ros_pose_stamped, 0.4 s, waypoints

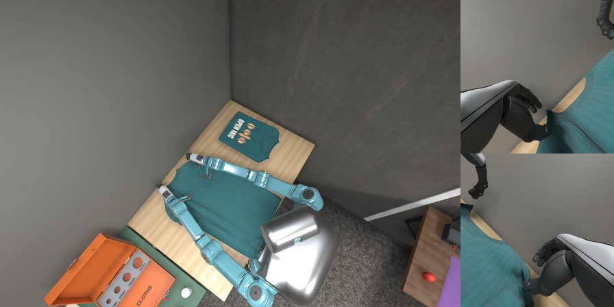R 820 -136 48, 48 5 -88, 87 10 48, 37, tips 15 21 124, 21 73 125, 5 73 125. L 840 110 47, 47 -6 -88, -87 11 -48, 37, tips 15 -21 124, 21 -73 125, 4 -73 125. Base. Camera 279 187 1385, 25 -34 -91, -83 -56 -2
right_pose: {position: {x: 0.8205, y: -0.1359, z: 0.0481}, orientation: {x: 0.646, y: 0.722, z: 0.184, w: 0.166}}
right_gripper: {position: 0.0370}
right_thumb: {thumb_x: 0.0149, thumb_y: 0.0207, thumb_z: 0.1241}
right_index: {index_x: 0.0207, index_y: 0.0728, index_z: 0.1249}
right_middle: {middle_x: 0.0045, middle_y: 0.0726, middle_z: 0.1250}
left_pose: {position: {x: 0.8400, y: 0.1098, z: 0.0467}, orientation: {x: -0.639, y: 0.728, z: -0.186, w: 0.162}}
left_gripper: {position: 0.0372}
left_thumb: {thumb_x: 0.0154, thumb_y: -0.0207, thumb_z: 0.1243}
left_index: {index_x: 0.0208, index_y: -0.0725, index_z: 0.1252}
left_middle: {middle_x: 0.0042, middle_y: -0.0731, middle_z: 0.1254}
base: {forward: 0.0000, left: 0.0000, turn_left: 0.000}

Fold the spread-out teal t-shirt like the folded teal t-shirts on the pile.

right_pose: {position: {x: 0.8127, y: -0.1386, z: 0.1030}, orientation: {x: 0.652, y: 0.722, z: 0.172, w: 0.155}}
right_gripper: {position: 0.0374}
right_thumb: {thumb_x: 0.0148, thumb_y: 0.0206, thumb_z: 0.1242}
right_index: {index_x: 0.0207, index_y: 0.0726, index_z: 0.1249}
right_middle: {middle_x: 0.0046, middle_y: 0.0726, middle_z: 0.1250}
left_pose: {position: {x: 0.8262, y: 0.1173, z: 0.1024}, orientation: {x: -0.643, y: 0.730, z: -0.174, w: 0.153}}
left_thumb: {thumb_x: 0.0154, thumb_y: -0.0208, thumb_z: 0.1243}
left_index: {index_x: 0.0209, index_y: -0.0730, index_z: 0.1251}
left_middle: {middle_x: 0.0042, middle_y: -0.0729, middle_z: 0.1253}
